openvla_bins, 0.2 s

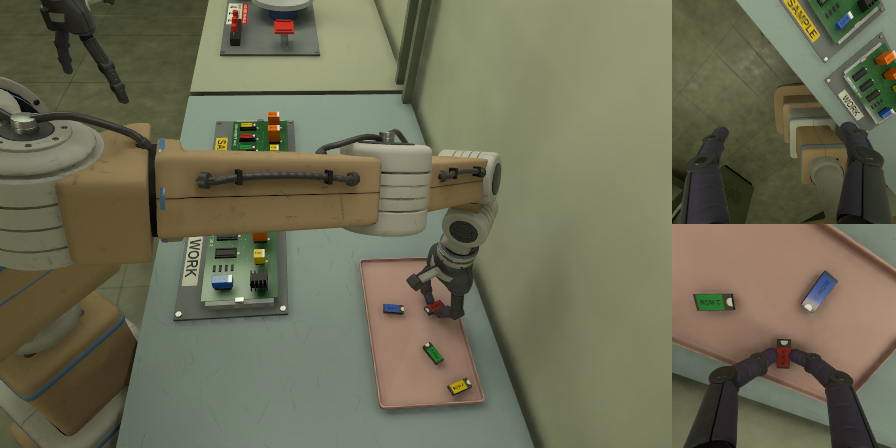R 180 147 830, -5 67 74, -48 -67 57, 11, tips 0 -15 145, 0 13 146. L -425 -251 801, -5 67 74, 83 45 -34, 126, tips 0 75 146, 0 -74 147. Base. Camera 724, 5 -67 -74

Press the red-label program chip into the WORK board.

128 121 121 128 127 126 0 128 128 128 128 128 128 128 128 128 128 128 128 255 128 128 128 128 128 128 128 128 128
